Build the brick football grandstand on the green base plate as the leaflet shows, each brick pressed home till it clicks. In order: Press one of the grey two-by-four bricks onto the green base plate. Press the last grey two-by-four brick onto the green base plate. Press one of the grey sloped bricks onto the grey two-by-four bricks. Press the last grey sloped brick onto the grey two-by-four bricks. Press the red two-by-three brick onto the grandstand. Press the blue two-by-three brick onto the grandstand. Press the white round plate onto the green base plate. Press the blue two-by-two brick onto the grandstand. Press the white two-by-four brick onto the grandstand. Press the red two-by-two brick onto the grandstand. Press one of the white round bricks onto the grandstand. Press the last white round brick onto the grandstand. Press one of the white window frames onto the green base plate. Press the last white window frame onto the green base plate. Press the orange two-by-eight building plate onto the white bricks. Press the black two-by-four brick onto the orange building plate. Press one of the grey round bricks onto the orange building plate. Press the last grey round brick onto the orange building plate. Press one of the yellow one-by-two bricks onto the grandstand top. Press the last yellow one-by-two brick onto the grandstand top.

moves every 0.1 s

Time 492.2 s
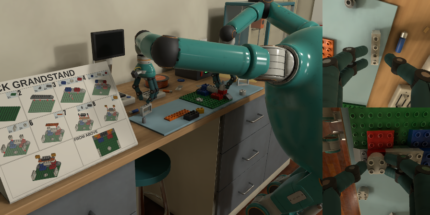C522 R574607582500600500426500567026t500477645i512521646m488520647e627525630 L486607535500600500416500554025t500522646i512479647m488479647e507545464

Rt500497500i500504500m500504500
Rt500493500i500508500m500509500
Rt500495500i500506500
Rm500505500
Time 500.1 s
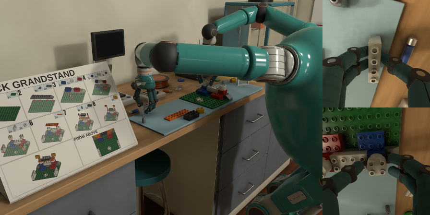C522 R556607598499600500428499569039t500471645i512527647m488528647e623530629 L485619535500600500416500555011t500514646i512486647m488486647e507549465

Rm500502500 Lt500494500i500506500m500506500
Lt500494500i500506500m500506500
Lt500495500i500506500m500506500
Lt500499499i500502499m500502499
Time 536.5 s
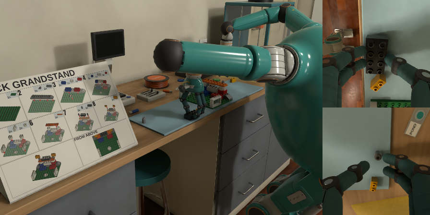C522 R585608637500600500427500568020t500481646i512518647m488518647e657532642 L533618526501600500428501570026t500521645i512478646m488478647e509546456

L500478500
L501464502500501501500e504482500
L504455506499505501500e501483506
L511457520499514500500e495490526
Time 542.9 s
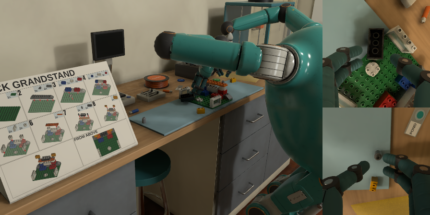C522 R584608637500600500427500568020t500481646i512518647m488518647e657531642 L538609568463589525504474597043t500531646i512471647m488470647e508547503

L490520505
L494518506e500507501
L495514505
L496509503
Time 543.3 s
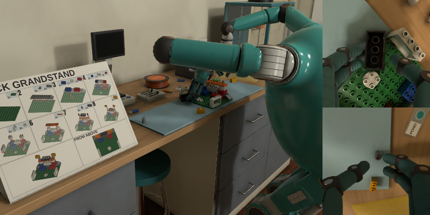C522 R585608637500600500427500568020t500481646i512518647m488518647e657532642 L535616571464590526504474596043t500531646i512471647m488470647e507551501

L497506501
L499504501
hold
hold
Lt500495500i500504500m500504500
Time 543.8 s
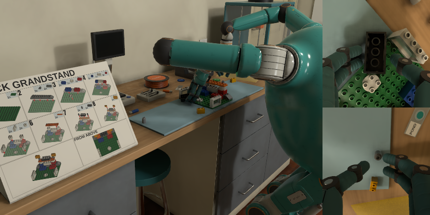C522 R585608637500600500427500568020t500481646i512518647m488518647e657532642 L535617571464590526504474596043t500531646i512471647m488471647e507552501

Li500505500m500505500
Lt500495500i500505500m500505500
Lt500494500i500505500m500505500
Lt500495500i500505500m500505500
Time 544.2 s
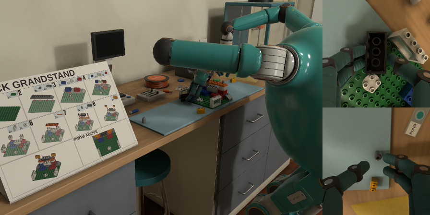C522 R585608637500600500427500568020t500481646i512518647m488518647e657532642 L535617571464590526504474596031t500524646i512476647m488476647e507552501

Lt500494500i500505500m500505500
Lt500499500i500501500m500501500
Lt500493498i500505499m500504499
Lt500487495i500509497m500508497
Lt500483493i500513495m500512496
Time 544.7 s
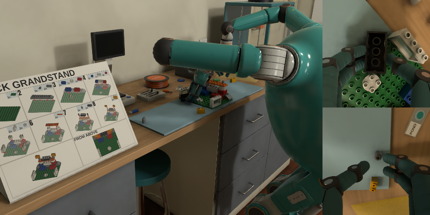C522 R585608637500600500427500568020t500481646i512518647m488518647e657532642 L535617571464590526504474596027t500522646i512477647m488478647e507552501

Lt500485494
Lt500484494i500513496m500512496
hold
hold
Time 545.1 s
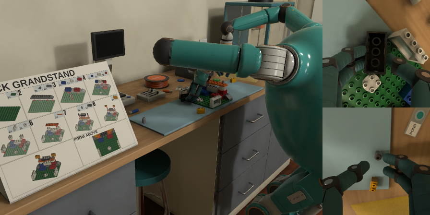C522 R585608637500600500427500568020t500481646i512518647m488518647e657532642 L535617571464590526504474596026t500521645i512478646m488478646e507552501

hold
hold
L500495500
L501491499
L502487499
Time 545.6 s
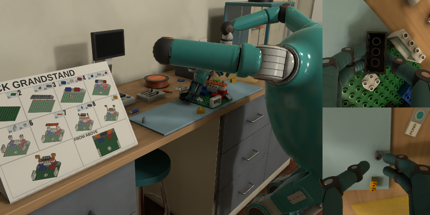C522 R585608637500600500427500568020t500481646i512518647m488518647e657532642 L535615571464590526504474596026t500521645i512478646m488478646e507551500

L501485498499500498500
L497484493498499491500
L493486487496498483500
L488492482495498474500
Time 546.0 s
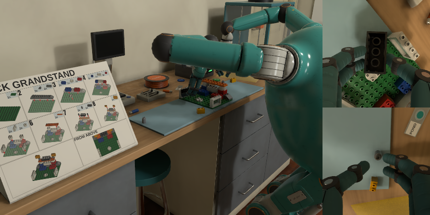C522 R585608637500600500427500568020t500481646i512518647m488518647e657532642 L534609568475594523499477597026t500521645i512478646m488478646e506547493

L485497479494499468500
L484499478495498465500
L484500478496498465500
L484501477496498464500
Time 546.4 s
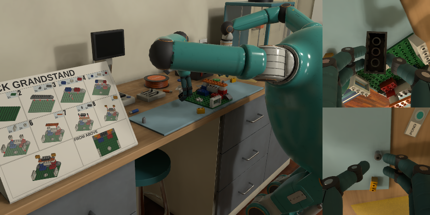C522 R585608637500600500427500568020t500481646i512518647m488518647e657532642 L529608558523596516487487598026t500521645i512478646m488478646e505550475

L485501477497498464500
L485501478499498464500
L486502478500498466500
L488502482500499472500
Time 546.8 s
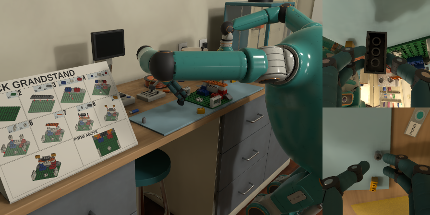C522 R585608637500600500427500568020t500481646i512518647m488518647e657532642 L523608548567572516479497598026t500521645i512478646m488478646e505557468

L492502487500500479500
L497507493500500488500e500508503
L499511498
L500508500
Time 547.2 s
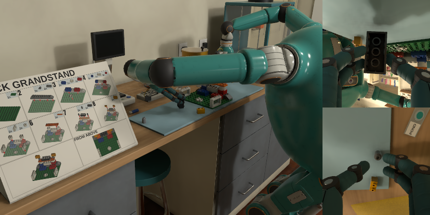C522 R584608637500600500427500568020t500481646i512518647m488518647e657531642 L521611545580557517478501598026t500521645i512478646m488478646e505561469

L501504500
hold
L500500500
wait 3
L500501500
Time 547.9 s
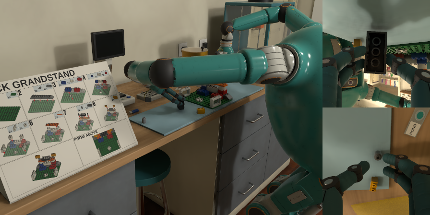C522 R585608637500600500427500568020t500481646i512518647m488518647e657531642 L521612545580557517478501598026t500521645i512478646m488478646e505562469

L500502500
L500503500
L500503500
L500502500
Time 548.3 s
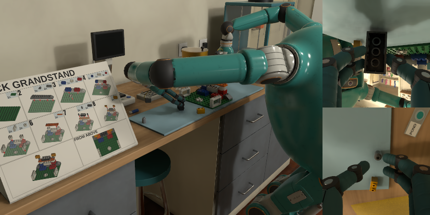C522 R585608637500600500427500568020t500481646i512518647m488518647e657531642 L521613545580557517478501598026t500521645i512478646m488478646e505562469

L500502500
L500502500
L500502500
L500502500
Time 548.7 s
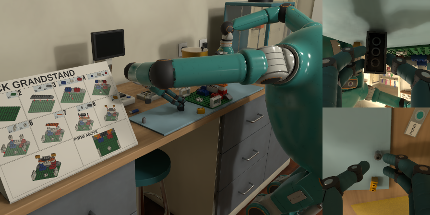C522 R585608637500600500427500568020t500481646i512518647m488518647e657531642 L521613545580557517478501598026t500521645i512478646m488478646e505563469

L500503500
L500503500
L500500500
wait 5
Lt500486496i500512497m500511497
Lt500494498i500505499m500505499
Lt500501500i500499500m500499500
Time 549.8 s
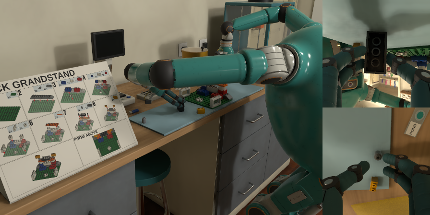C522 R585608637500600500427500568020t500481646i512518647m488518647e657531642 L521614545580557517478501598028t500522646i512477647m488478647e505563469

Lt500502500i500498500m500498500
Lt500503500i500497500m500497500
Lt500503500i500496500m500496500
Lt500508500i500493500m500493500
Li500495500
